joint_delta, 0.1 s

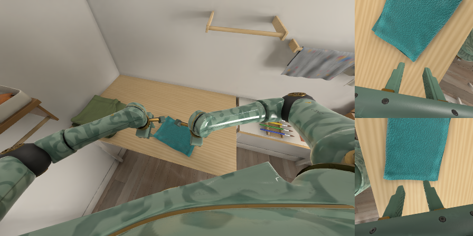R joints 61 43 -94 125 74 -103 51, 345 -163 924, 23 -6 -97, 90 -36 24, 37. L joints 59 23 -82 99 75 -91 -10, 435 35 921, 21 -16 -97, -90 35 -25, 37. Torso joints 432. Base. Head -14 54. Camera 108 -18 1459, 56 -14 -81, -25 -97 0

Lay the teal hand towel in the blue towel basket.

R509536521480508567371504 L506492502497526475557504 B500500500
